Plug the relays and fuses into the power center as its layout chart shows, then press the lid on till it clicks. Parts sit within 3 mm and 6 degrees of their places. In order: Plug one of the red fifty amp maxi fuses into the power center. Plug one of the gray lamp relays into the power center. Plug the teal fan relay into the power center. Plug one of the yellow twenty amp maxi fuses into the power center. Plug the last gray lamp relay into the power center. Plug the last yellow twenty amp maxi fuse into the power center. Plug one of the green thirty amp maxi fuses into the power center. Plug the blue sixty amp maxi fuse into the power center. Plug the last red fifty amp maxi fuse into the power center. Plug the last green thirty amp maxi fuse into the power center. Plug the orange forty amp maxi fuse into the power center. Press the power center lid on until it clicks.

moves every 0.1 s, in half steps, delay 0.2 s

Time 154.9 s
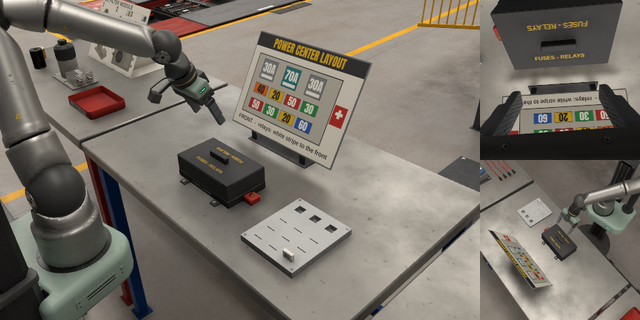C533 R472638517534590528434501575092e367557485

done
